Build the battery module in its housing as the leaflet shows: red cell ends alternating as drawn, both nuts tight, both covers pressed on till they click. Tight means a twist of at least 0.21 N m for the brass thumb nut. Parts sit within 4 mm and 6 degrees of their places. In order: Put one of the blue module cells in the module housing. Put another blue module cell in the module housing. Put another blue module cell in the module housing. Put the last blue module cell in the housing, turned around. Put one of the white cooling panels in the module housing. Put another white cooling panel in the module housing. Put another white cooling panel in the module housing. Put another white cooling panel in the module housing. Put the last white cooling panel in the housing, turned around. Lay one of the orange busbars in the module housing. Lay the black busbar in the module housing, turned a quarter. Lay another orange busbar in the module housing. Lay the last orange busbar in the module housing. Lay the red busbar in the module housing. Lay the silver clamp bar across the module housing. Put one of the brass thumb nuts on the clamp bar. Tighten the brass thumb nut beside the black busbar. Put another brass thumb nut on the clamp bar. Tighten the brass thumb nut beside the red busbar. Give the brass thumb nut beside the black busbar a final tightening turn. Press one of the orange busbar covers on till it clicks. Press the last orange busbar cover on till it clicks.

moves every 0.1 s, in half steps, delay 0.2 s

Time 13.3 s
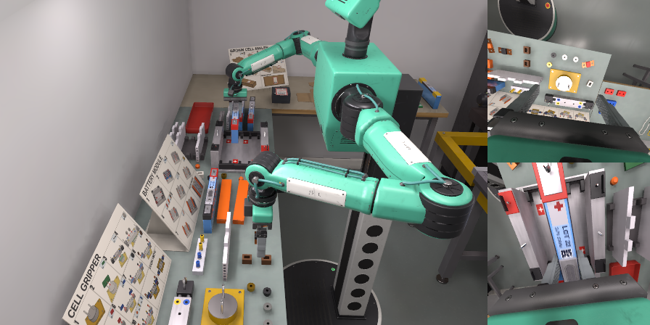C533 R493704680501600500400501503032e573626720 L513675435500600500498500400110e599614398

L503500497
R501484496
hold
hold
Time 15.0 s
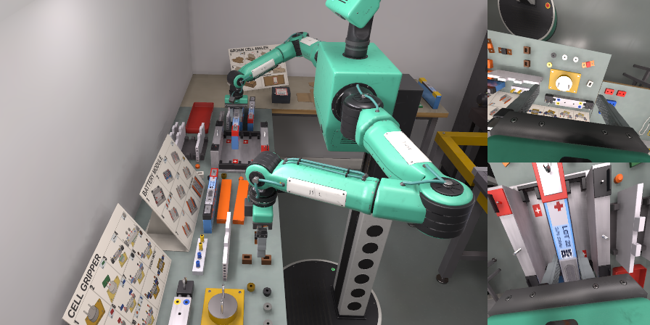C533 R494715680499600500400499504032e572629719 L513675436500600500498500400110e598614398

R503526497
R503510497
R505496497
hold
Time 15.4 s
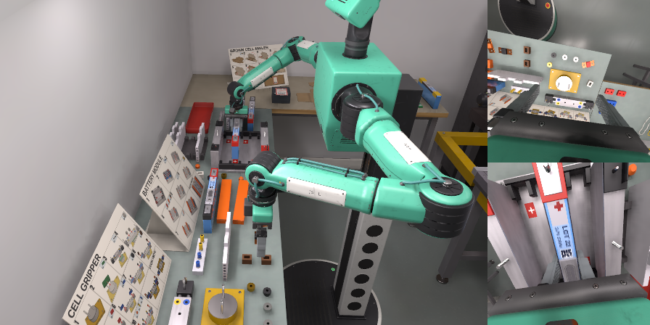C533 R494727680499600499400499504032e570633718 L513675436500600500498500400110e598614398

hold
hold
hold
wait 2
R501484496
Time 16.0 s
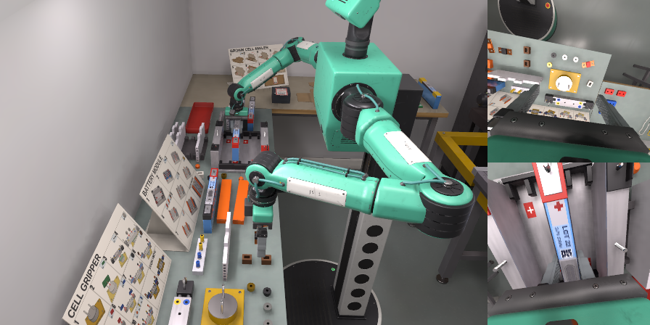C533 R494727680499600499400500504032e570633718 L513675436500600500498500400110e598614398

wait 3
R501488498
R501492498
R501494498
R503496499502502501500
R503496497
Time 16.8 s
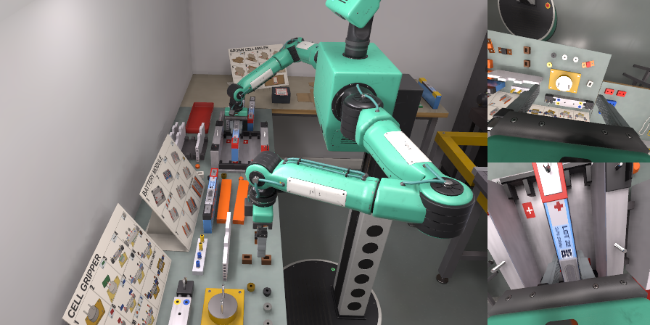C533 R493728680499600499400499504032e569634718 L513675436500600500498500400110e598614398

R505496497500500500500
R503494497
R504496499
R503496497
